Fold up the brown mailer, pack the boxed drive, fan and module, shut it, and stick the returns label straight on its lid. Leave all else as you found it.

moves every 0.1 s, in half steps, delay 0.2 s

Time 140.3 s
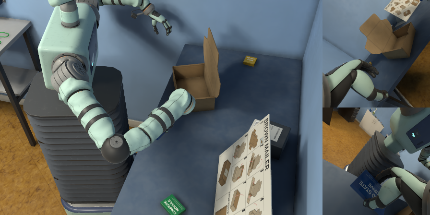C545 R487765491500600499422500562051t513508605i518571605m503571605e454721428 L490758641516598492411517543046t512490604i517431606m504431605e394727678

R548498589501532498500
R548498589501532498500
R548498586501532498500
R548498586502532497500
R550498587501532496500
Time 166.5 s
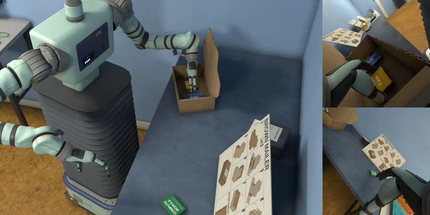C545 R429758436517598498598482487081t513490603i518589604m503590605e329702451 L522791579500600500490500600081t513507604i518415605m504413606e464767640

hold
hold
hold
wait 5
L499488502
L499456502
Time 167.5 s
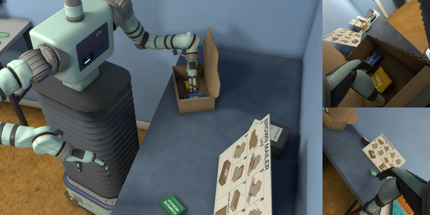C545 R429758436517598498598482487081t513490603i518589604m503590605e329702451 L522791579500600500490500600081t513510603i518413605m504411606e464767640

L499424502
L499410502e546464529
L498410503497498500500e545462526
L496418509496492499500e527466530
L493430520491484498500e504476531
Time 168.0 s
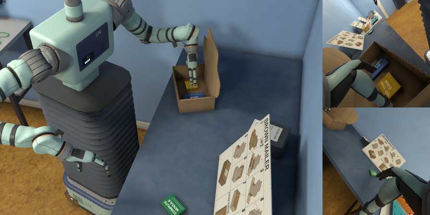C545 R429758436517598498598482487081t513490603i518589604m503590605e329702451 L522777579500600500490500600081t513510603i518413605m504411606e472761645

L491448526488476499500e478492526
L488466529487472498500
L490474530487472498500
L491478526490476497500
L494486515494486498500
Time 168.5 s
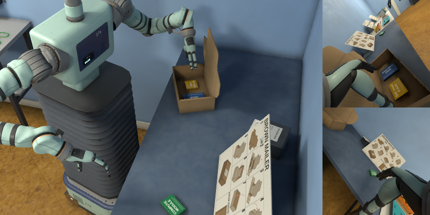C545 R429758436517598498598482487081t513490603i518589604m503590605e329702451 L520761584503600492473508596081t513510603i518413605m504411606e471756653

L498496506
hold
hold
hold
hold
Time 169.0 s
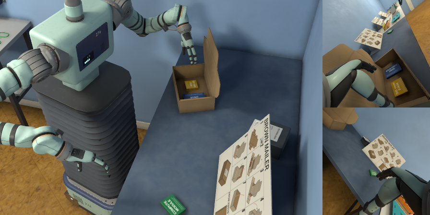C545 R429758436517598498598482487081t513490603i518589604m503590605e329702451 L519758587505599487463514592081t513510603i518413605m504411606e465757654

hold
B500500507
B499500518
B498500530
B497500542
B497500552
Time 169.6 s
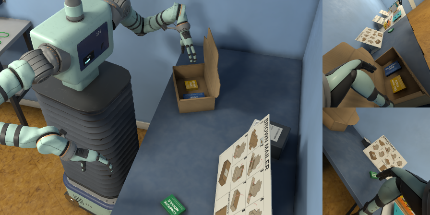C545 R432758437517598498598482490081t513490603i518589604m503590605e331702449 L519758590505599488460513591081t513510603i518412605m504411606e462757656

B497500560
B496500567
B495500572
B495500574
B496500574
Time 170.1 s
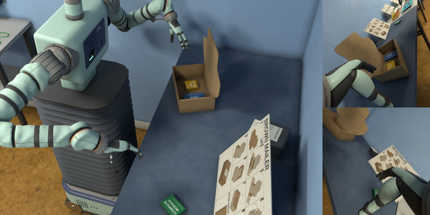C545 R459758448517598502598483513081t513490603i518589604m503590605e355702437 L507758618508599489440513579081t513510603i518412605m504411606e440757667

B496500571
B496500567
B496500560
B497500551
B498500541
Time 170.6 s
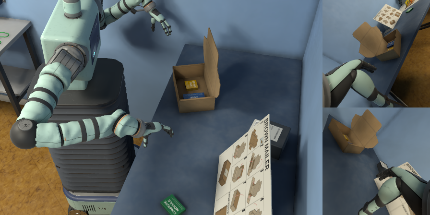C545 R486758469516598507590483540081t513490603i518589604m503590605e390702430 L486758645511599492421514559081t513510603i518412605m504411606e408757674

B498500530
B499500518
hold
hold
B500500500
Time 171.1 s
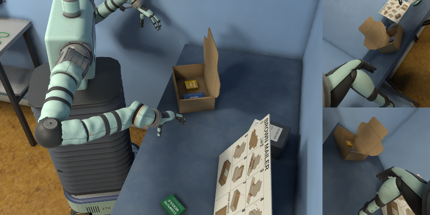C545 R496758480515598509585482550081t513490603i518589604m503590605e408702430 L474758655512599493414514549081t513510603i518412605m504411606e390757674

hold
hold
hold
hold
R500504460498498503500
R500512420496496505500
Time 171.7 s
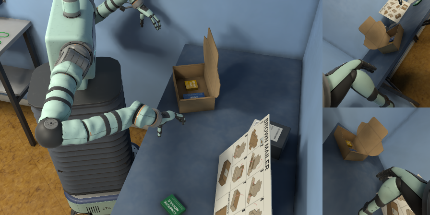C545 R496758480515598509585482550081t513490603i518589604m503590605e408702430 L474758655512599493414513549081t513510603i518412605m504411606e390757674

R500516407496496505500
R498516406495496506500
R500514407495494506500
R501514408495494506500
R501516408492496507500
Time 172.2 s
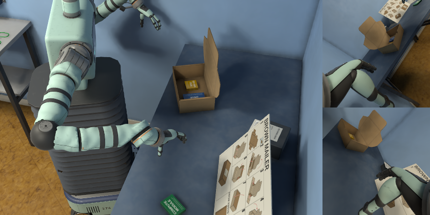C545 R496762458510599507583488554081t513490603i518589604m503590605e404705430 L474758655512599493414513549081t513510603i518412605m504411606e390757674

R498516409492496507500
R498514409495496506500
R500516410495496506500
R500526413492496507500
R500538423494496505500
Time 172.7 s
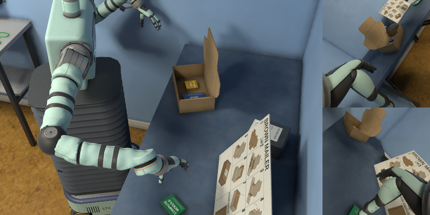C545 R496767432504600504581495558081t513490603i518589604m503590605e407711431 L474758655512599493414513549081t513510603i518412605m504411606e390757674

R500560453495498504500
R499574484
R498548499
R497514500
hold
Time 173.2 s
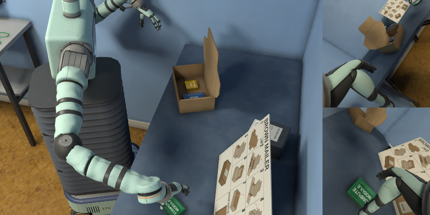C545 R496783418500600501580500561081t513490603i518589604m503590605e416721432 L475758655512599493414513549081t513510603i518412605m504411606e390757674

hold
hold
hold
R502494501
hold
hold
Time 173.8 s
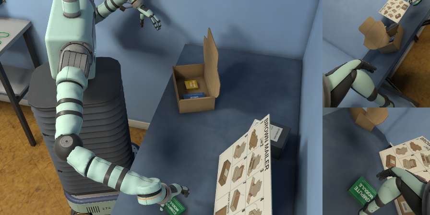C545 R496784418500600500580500560081t513490603i518589604m503590605e416723433 L475758655512599493414513549081t513510603i518412605m504411606e390757674

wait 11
R499516504t500504501i500493501m500495500
R499534504i500492501
R498534503t500505501i500493501m500495500
R499526502t500507500i500495500m500495500
R499516502500502500500t500506500i500495500m500495500
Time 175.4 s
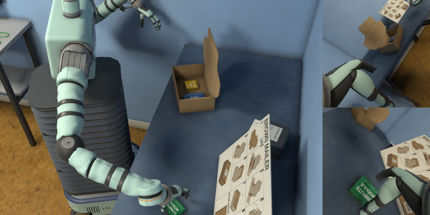C545 R497786419500600500580500560081t513491604i518585605m503588605e417726434 L474758655512599493414513549081t513510603i518412605m504411606e390757674

Rt500505500m500495500
Rt500505500i500495500m500495500
Rt500506500i500495500m500495500
Ri500495500m500495500
Rt500505500i500495500m500495500
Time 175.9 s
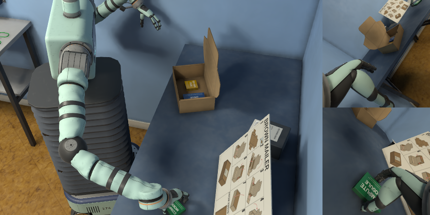C545 R497792419500600500580500560065t513500604i517576605m503580605e418728435 L475758655512599493414513549081t513510603i518412605m504411606e390757674

Rt500505500i500495500m500495500
Rt500505500i500495500m500495500
Rt499500500i501500500m500495500
Rt500499500m500495500
Ri500501500m500495500
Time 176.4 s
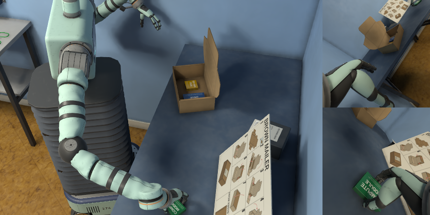C545 R497792419500600500580500560053t513506604i517570605m503573605e418728435 L475758655512599493414513549081t513510603i518412605m504411606e390757674

Rt501507500i500497500m500499500
Rt501513500i499493500m500499500
Rt501518499i499490499m500498499
Rt500515499m500496499
Ri500490499m500495499
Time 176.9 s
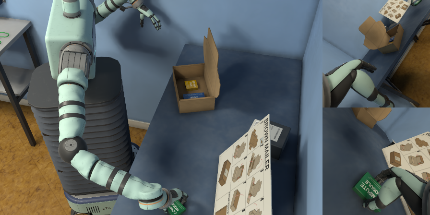C545 R497792419500600500580500560050t513507604i518569605m503570605e418728435 L475758655512599493414513549081t513510603i518412605m504411606e390757674

hold
hold
hold
hold
hold
